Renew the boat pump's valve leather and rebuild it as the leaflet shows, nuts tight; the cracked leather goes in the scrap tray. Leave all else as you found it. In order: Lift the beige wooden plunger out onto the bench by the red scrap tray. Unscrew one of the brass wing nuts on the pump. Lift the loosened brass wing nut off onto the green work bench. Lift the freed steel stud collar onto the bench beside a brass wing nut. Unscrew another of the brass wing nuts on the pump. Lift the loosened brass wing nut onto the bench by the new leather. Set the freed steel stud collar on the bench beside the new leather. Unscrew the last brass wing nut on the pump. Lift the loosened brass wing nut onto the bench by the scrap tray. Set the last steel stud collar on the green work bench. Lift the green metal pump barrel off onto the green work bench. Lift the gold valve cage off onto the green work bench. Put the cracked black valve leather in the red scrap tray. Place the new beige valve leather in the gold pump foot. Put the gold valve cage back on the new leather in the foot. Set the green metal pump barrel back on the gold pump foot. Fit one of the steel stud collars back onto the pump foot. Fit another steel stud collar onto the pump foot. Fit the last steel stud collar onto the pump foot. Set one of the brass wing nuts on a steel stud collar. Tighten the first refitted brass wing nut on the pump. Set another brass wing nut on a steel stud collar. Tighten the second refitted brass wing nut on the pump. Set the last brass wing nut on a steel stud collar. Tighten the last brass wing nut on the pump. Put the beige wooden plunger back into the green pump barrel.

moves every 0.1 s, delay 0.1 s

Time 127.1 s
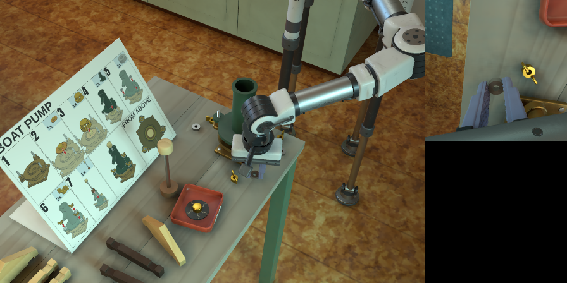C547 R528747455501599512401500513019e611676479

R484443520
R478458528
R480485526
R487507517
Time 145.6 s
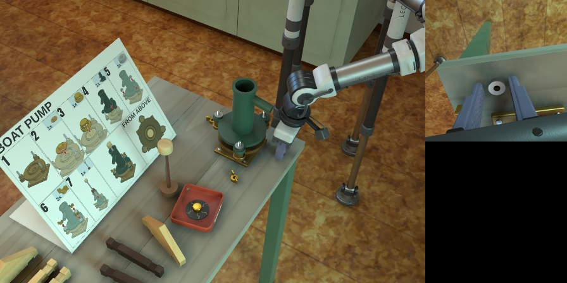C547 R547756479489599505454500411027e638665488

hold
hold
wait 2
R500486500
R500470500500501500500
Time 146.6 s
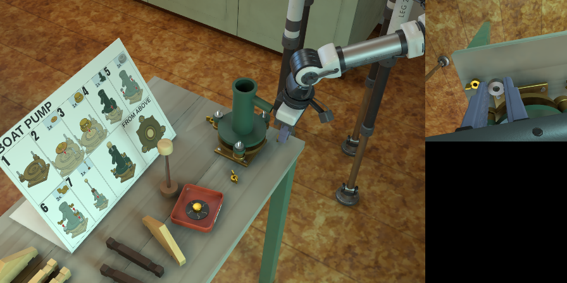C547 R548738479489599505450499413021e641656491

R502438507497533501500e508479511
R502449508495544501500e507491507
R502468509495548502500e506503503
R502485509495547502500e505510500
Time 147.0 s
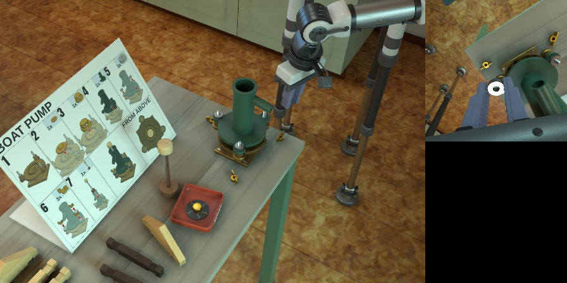C547 R548712481489599504418493443021e644646495

R502497508496538501500
R502502506496530501500
R501504506496534501500
R501506507495543501500
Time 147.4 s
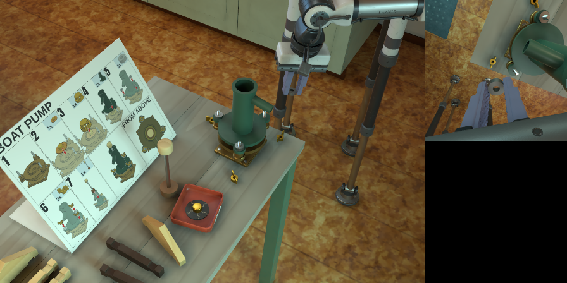C547 R549709485489599503401489496021e646650495

R500507508493550501500
R500507508493554501500
R499507508493555500500
R498507507493556500500e497519495
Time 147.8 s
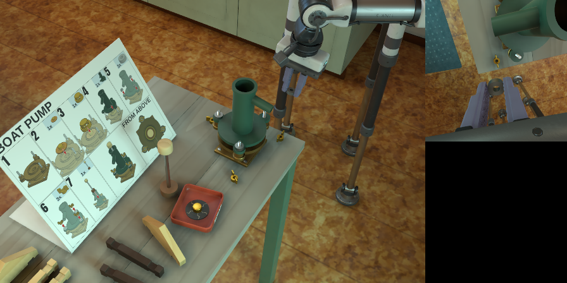C547 R550712488489599501421491561021e647656494

R497508507494556500500e496518495
R496508506494555500500
R495507505493555500500
R494507505493556499500
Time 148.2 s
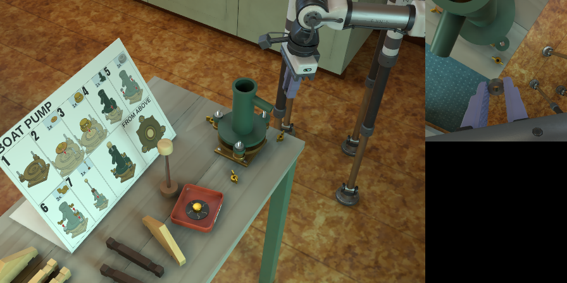C547 R549715491490599500488499599021e646662492

R494507504493556499500
R493507503493555499500
R493507503493555498500
R492507503493556498500e489510494
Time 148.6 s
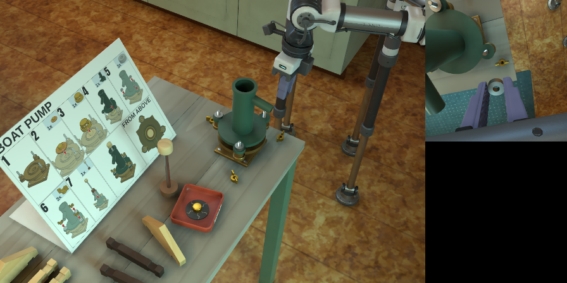C547 R546718492489599498563509577021e643666491

R491507502493556498500
R490508502494556498500
R490508501493555497500
R490506501493553497500
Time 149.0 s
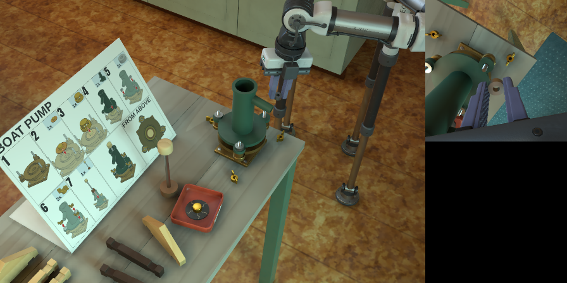C547 R542721493490599496599511508021e639669488

R492505500494545497500
R493505500496537498500e493503497
R493506500496532498500e494505496
R494508500496531498500e494505497
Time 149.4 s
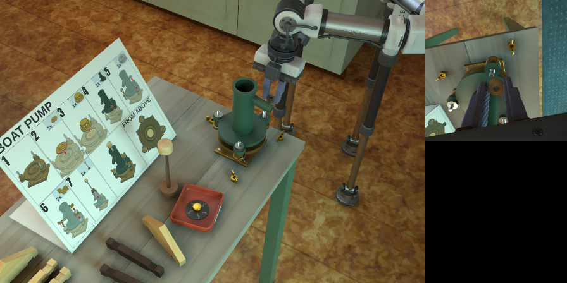C547 R539723493490599494583505445021e635669486

R495512500497526498500
R496519501498520499500
R497512500499511500500
R500505500499504500500
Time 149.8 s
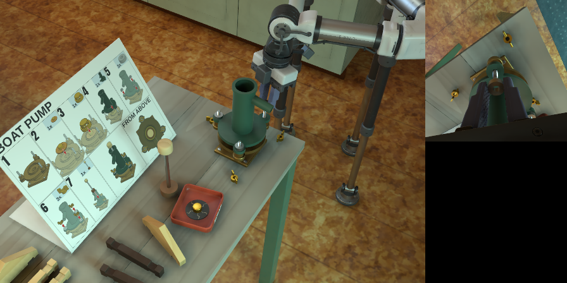C547 R536728493490599494557500418021e633671485

R500500500
hold
hold
R500501500
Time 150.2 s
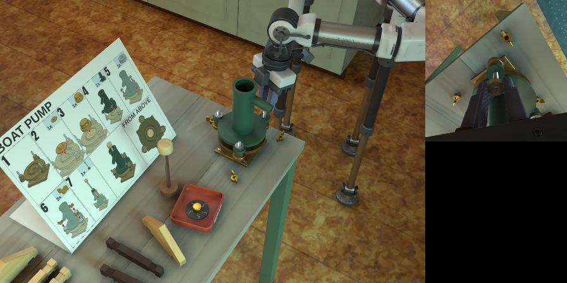C547 R536730494490599493554500416021e633672485

R501502500
R501504500
R500505500
R500506501
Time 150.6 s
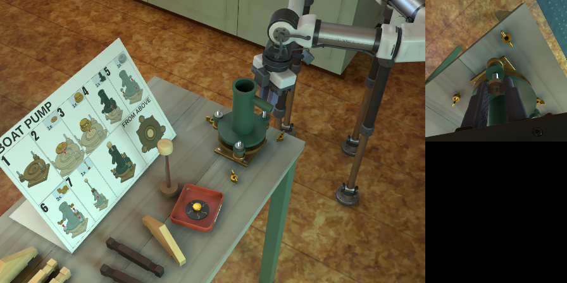C547 R536731493490599493554500416021e633672485

R500506501
R500506500
R500506500
R500506500
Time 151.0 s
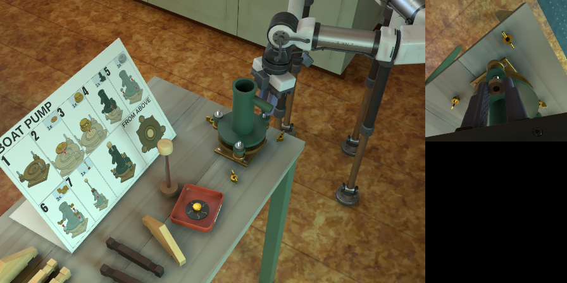C547 R536733494490599493554500416021e633673485

R500506500
R500506500
R500506500
R500506500
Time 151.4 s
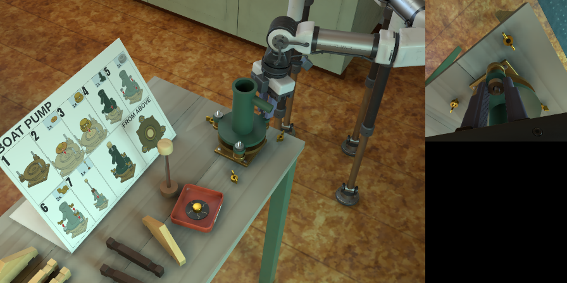C547 R536736494490599493554500416021e633675485

R500506500
hold
hold
R500500500
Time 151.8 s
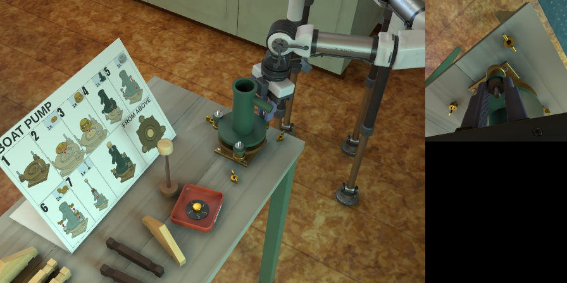C547 R536738494490599493554500416021e633676485

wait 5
R500500500500500500513
hold
hold
hold
R500496500
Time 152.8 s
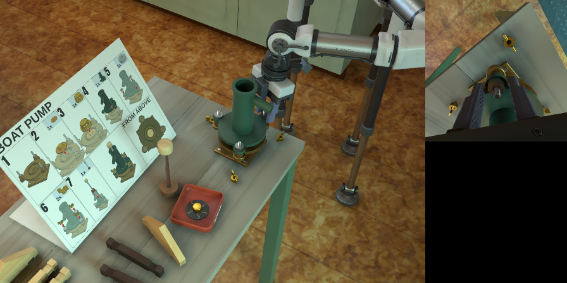C547 R536738494490599493554500416034e633676485

R500488500
R501480501
R502476504
R505482510
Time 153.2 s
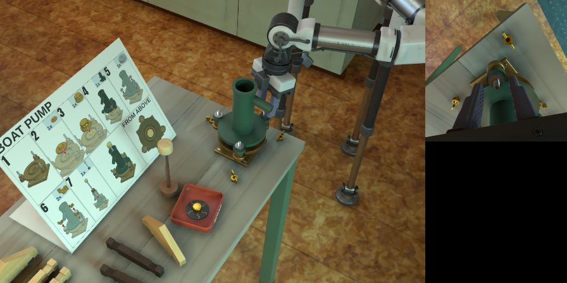C547 R537732494490599493554500416034e633673485

R511497521
R517514527501499500500
R520527523501498500500
R520533509501497500500
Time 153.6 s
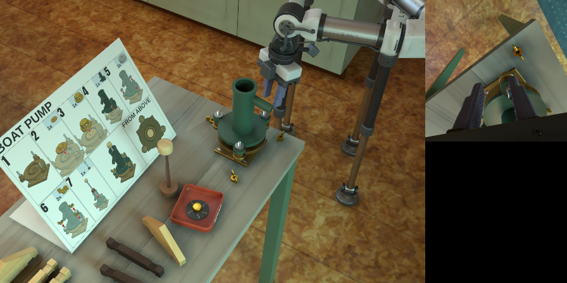C547 R542733502490599493555500416034e636672487

R516535486500497500500e519518511
R511531469500498500500e515517510
R506523467
R503514475
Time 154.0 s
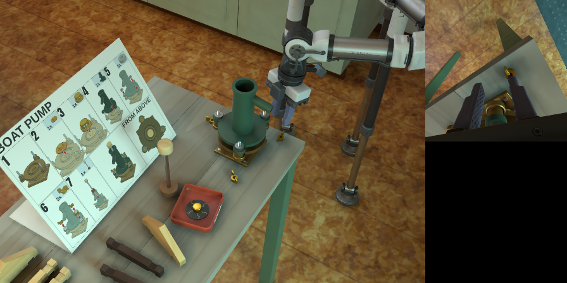C547 R548746496490599493558500418034e643679491

R501506488
hold
hold
R499509500500499500500
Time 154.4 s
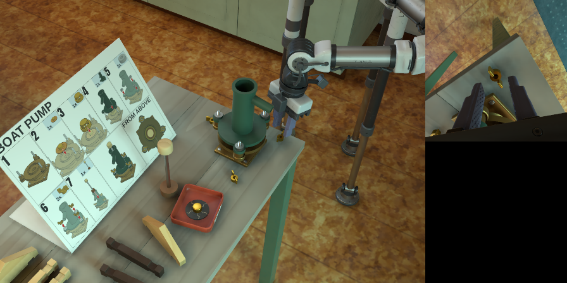C547 R548748491490599493558500418034e644680492

R499518500
R500520500
R500515500
R500509501
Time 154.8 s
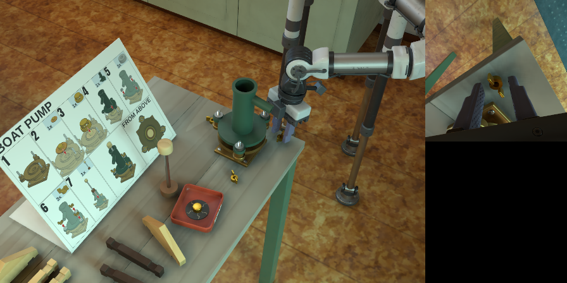C547 R548755491490599493559501419034e644682491

R500503500499500500500
hold
R500500500500500500466
hold
R500500500
hold
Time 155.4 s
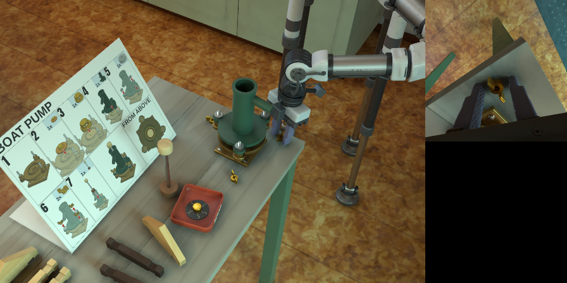C547 R548756491490599493559500419034e643683491

hold
hold
hold
hold
R500487500
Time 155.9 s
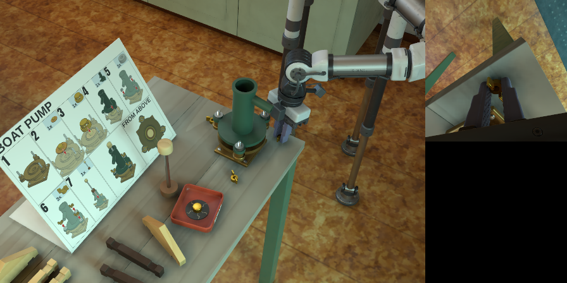C547 R548756491490599493559500419016e644683491

R499472500e500488499
R497454500500499500500e499481498
R493444501
R486444503500498500500
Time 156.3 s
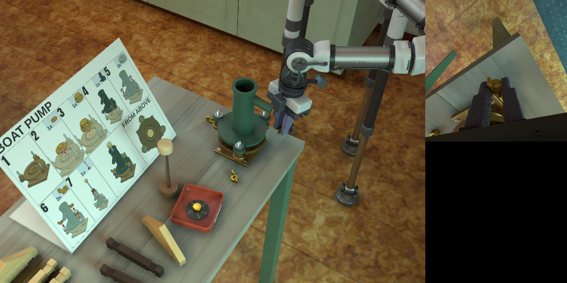C547 R547746491490599493559500419016e644679491

R481453504500497499500
R480470503500496499500
R482487503500497500500
R485505503500498501500
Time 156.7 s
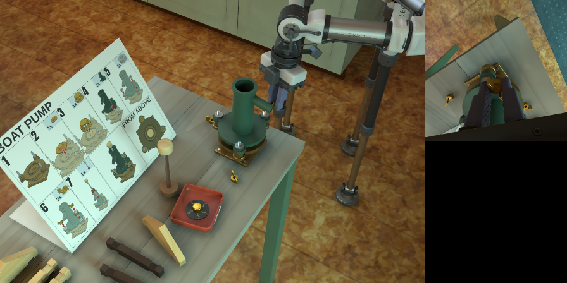C547 R541726493491599492562499422016e637668487

R489514502
R494512501500499500500
hold
hold
